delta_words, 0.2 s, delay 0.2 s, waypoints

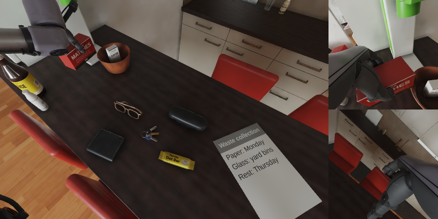R 575 216 132, 0 100 0, 49 0 87, 96, tips 15 -12 123, 26 105 124, 5 106 125, -16 106 122, -40 102 103. L -352 369 524, 16 94 30, 88 0 -48, 55, tips 15 -10 125, 23 -80 125, 5 -80 125, -14 -80 122, -35 -78 109. Base. Camera 550, 0 84 54, 100 0 0

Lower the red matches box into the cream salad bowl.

R right 0 L right 24 up 14 near 6 cw 7 close 15t500488499i500507499m500502499r500502500l500500500 B500500500
